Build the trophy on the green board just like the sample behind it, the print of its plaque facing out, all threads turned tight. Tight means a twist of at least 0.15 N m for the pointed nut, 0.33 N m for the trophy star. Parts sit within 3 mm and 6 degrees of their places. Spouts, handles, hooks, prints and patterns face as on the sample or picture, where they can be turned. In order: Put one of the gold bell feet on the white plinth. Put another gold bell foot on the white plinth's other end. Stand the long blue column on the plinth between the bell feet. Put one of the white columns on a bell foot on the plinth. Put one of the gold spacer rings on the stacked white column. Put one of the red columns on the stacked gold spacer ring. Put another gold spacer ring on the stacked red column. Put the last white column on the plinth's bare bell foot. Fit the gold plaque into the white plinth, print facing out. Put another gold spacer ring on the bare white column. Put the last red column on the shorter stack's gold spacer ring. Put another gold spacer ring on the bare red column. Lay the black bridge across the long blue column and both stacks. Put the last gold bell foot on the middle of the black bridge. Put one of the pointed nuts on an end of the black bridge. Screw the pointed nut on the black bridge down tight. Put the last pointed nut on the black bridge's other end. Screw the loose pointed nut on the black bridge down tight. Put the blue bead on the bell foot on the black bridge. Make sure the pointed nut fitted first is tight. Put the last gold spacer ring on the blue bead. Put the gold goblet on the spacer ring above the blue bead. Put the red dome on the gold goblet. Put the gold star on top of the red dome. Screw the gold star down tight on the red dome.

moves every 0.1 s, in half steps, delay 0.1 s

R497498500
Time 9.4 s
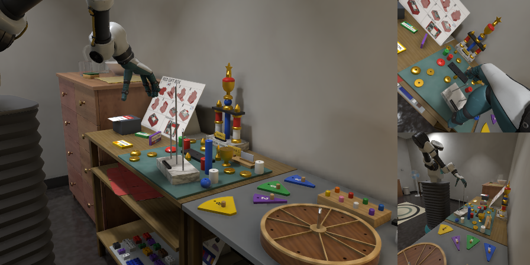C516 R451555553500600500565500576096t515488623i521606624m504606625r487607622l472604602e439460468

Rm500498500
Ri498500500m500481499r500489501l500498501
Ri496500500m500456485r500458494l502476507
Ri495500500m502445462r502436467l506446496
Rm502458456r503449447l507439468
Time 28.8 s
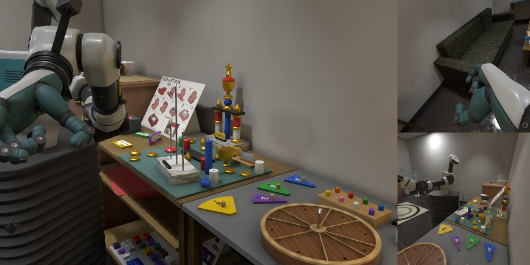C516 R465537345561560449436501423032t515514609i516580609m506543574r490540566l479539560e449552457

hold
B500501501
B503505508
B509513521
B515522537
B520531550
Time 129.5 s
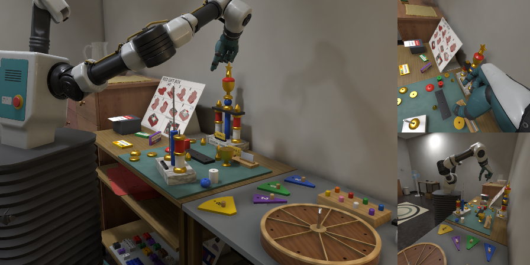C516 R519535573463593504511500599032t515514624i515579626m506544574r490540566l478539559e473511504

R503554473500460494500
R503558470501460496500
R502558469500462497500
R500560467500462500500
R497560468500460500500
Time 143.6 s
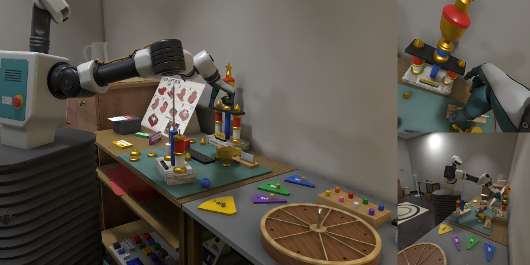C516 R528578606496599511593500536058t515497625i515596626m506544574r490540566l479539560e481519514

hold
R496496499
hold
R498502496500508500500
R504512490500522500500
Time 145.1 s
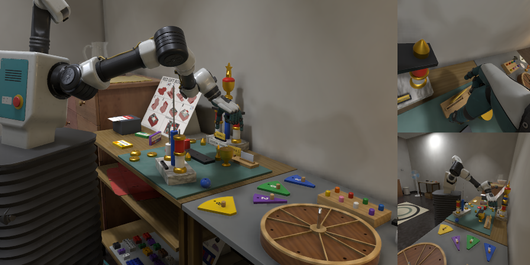C516 R536596596505599512594500466058t515497625i515596626m506544574r490540566l479539560e482512529

R512538476500540500500
R512538476500542500500
R511536477501540499500
R511532480501536499500
R507522484500526500500
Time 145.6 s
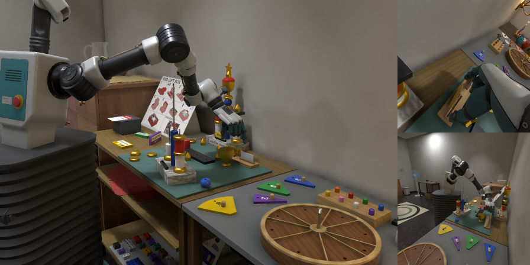C516 R540606590509599511577500436058t515497625i515596626m506544574r490540566l479539560e482511542

hold
hold
hold
hold
hold
R496514499t500503500i500496500
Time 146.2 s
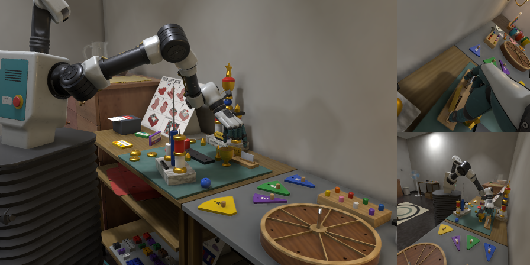C516 R540608589509599510574500432058t515497625i515596626m506544574r490540566l479539560e482510545

R493530499
R493534499t500503500
R496526502t500503500i500497500
R497512500t500503500i500497500
Rt500503500i500497500
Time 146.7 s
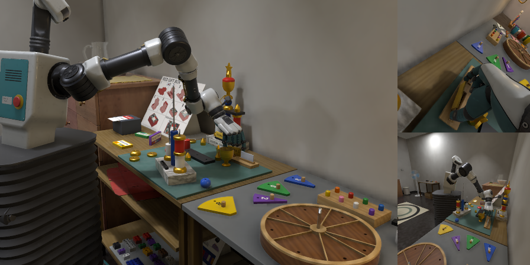C516 R540615590509599510574500432050t515502625i515590626m506544574r490540566l479539560e483513549

Rt500503500i500497500
Ri500497500
Rt500503500i500497500
Ri500497500
Rt500503500i500497500
Ri500497500
Rt500499500i500501500
Rt500503500i500496500m500500499r500500499l500501499
Rt500506500i500494500m500500497r500500497l501500497
hold
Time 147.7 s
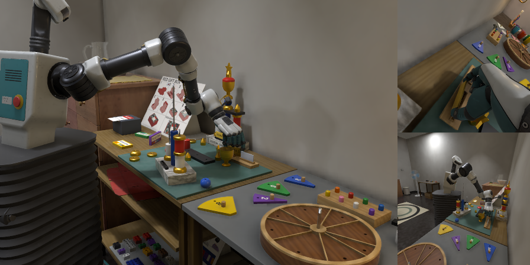C516 R539615589509599510574500432043t515506625i515584626m506544573r490540565l479539559e483513549

Rt500507500i500494500m500500497r500500497l501500497
Rm500500497r500500497l501500497
Ri500493500m500500497
R499494499m500500497r500500497l500500498
R497480497
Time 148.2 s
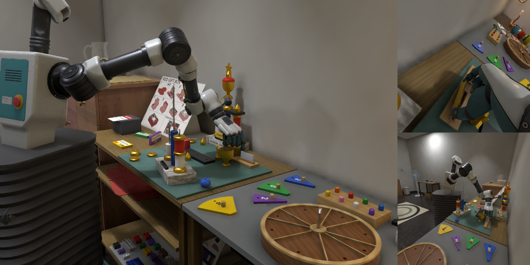C516 R539615589509599510574500432042t515507625i515584626m506544568r490540560l479539555e483513549

R496460499501498499500m500500497r500501498l500501498
R486440500501494499500
R476428505500488500500
R464418521500484500500m500501499r500501499l500501499
R457414537500482500500
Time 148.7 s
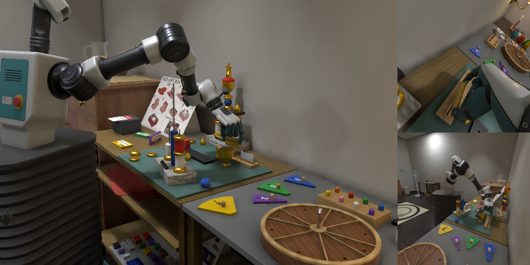C516 R536601591509599511578500438042t515507625i515584626m506544565r490541558l479540553e481508539

R456420544500484500500
R463434539500486500500
R478460523
hold
R497496500
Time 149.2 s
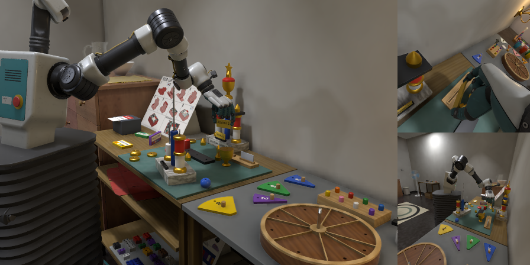C516 R529589599508599512584500445042t515507625i515584626m506545564r490542558l478541552e476499541

hold
hold
B500502499
B500509494
B500519488
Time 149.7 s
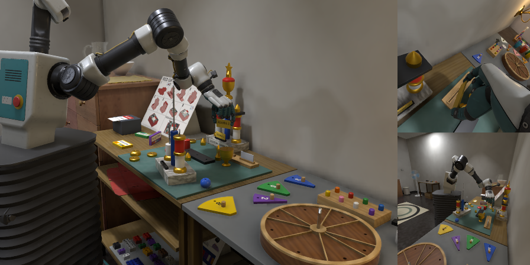C516 R529589598508599512583500444042t515507625i515584626m506545564r490542558l478541552e475499541

B499529481
B499539475
B500547470
B500554466
B500560462
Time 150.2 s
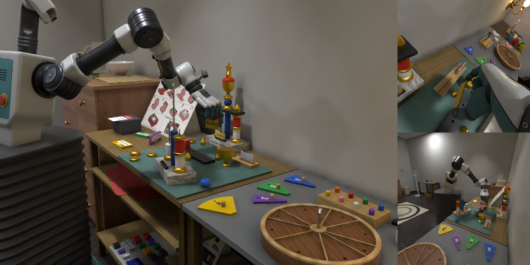C516 R513589592509599511578500437042t515507625i515584626m506545564r490542558l478541552e455499540

B500565458
B501568455
B501570455
B501571454
B501568456
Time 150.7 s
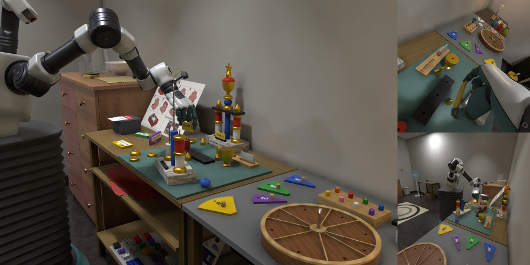C516 R487589584511599510566500425042t515507625i515584626m506545564r490542558l478541552e421499542

B501565458
B500562460
B500556464
B500549468
Rt499506500i501493500r499501499 B500541473
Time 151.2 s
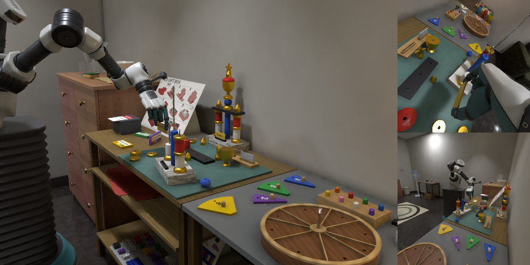C516 R464589581512599508555500416042t515507625i515584626m506545564r490542558l478541552e393499549

B499532479
B499523486
B500513492
hold
hold
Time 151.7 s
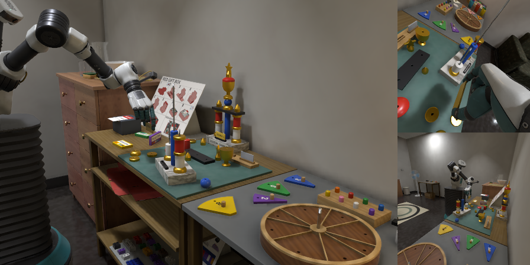C516 R456589581512599507551500414042t514507625i515584626m506545564r490542557l478541552e384500552

hold
hold
hold
hold
hold
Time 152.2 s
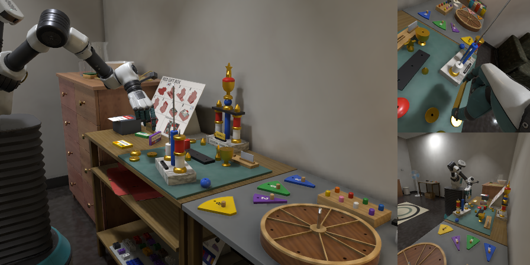C516 R456589581512599507551500414042t514507625i515584626m506545564r490542557l478541552e384499552

Rt501506500
hold
hold
hold
R497492500
Re497514492
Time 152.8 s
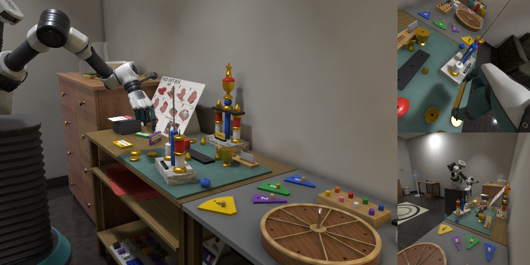C516 R456589581512599507551500414042t515507625i515584626m506545564r490542557l478541552e384499552

Re495526485
Re494536480
Re492538479
Re491540481
R496494502e494542483
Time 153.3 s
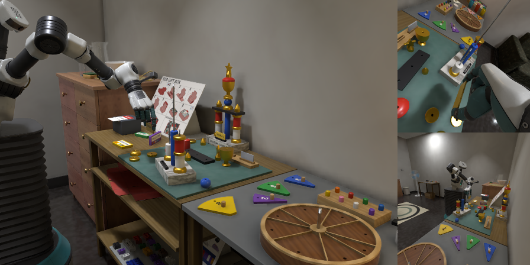C516 R456589581512599507551500414042t515507625i515584626m506545564r490542557l478541552e382507548

R496496502e494536486
Re497530492
R497496500
Rt502507500i500494499
hold
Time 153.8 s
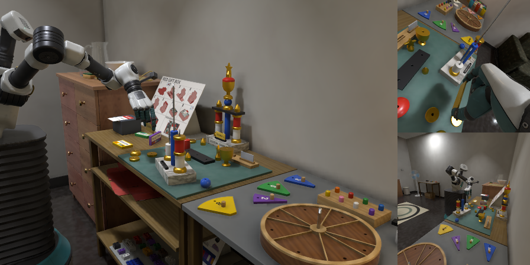C516 R456589581512599507551500414042t515507625i515584626m506545564r490542557l478541552e380512546

hold
hold
hold
R508506474500504500500
R517516447500506500500t499506500
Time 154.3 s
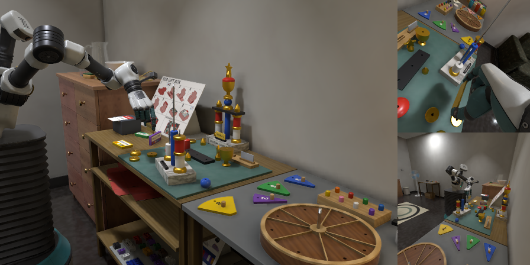C516 R457589580512599507551500414042t516507625i515584625m506545564r490542557l478541552e381513545

R527528421500510500500
R531534411500510500500
R535534407499512499500
R534534405499512499500
R536534405499514499500
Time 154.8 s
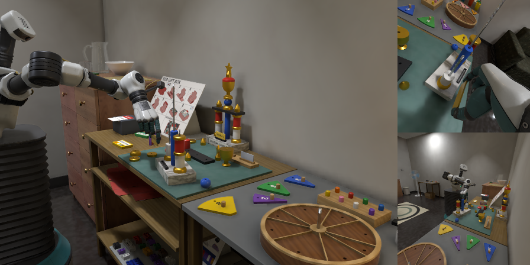C516 R465597559513599506543500410042t515507625i515584625m506545564r490542557l478541552e382534531

R535534410500514500500
R536528424499512499500
R533520441499508499500
R520508467499506499500
hold
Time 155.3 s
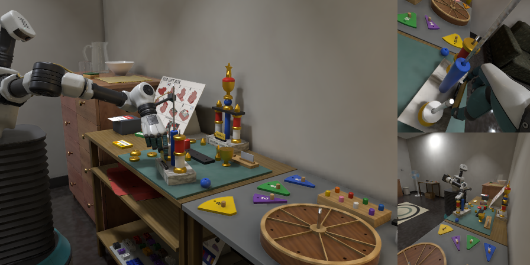C516 R474605542513599505535500406042t515507625i515584625m506545564r490542557l478541552e384538532

hold
hold
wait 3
R494496500
hold
hold
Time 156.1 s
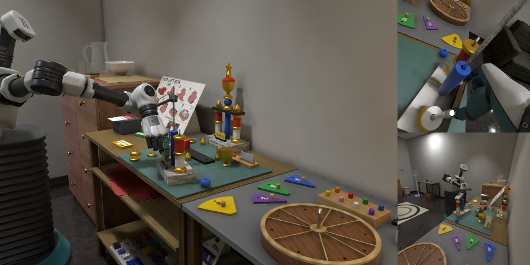C516 R474605542513599505534500406042t515507625i515584625m506545564r490542557l478541552e384538532

hold
R496506499501498499500
R496514496503498500500
R496520496
R496516499
